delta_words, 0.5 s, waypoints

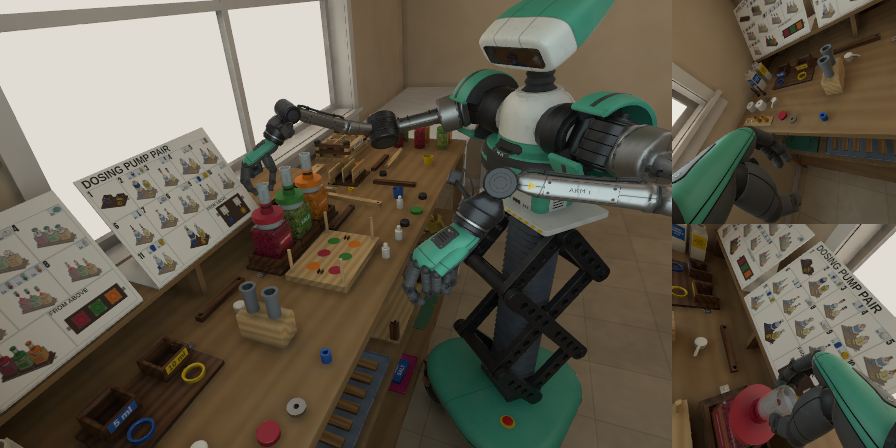R -252 430 1018, -1 100 -2, -96 -1 -27, 28, tips 14 24 124, 25 66 125, 7 67 125, -10 43 56, -22 42 51. L 124 464 557, 0 100 1, 96 -1 27, 38, tips 15 -20 125, 24 -73 125, 7 -73 126, -10 -40 66, -21 -39 60. Base. Camera 670, -5 48 87, 99 10 0

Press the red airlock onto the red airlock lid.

R near 1 tipright 1 close 15t504525493i497488497m499488496r500500500l500500500 L left 2 down 1 tipaway 0 open 1t500500500i500500500m500500500r500500500l500500500 B500500500
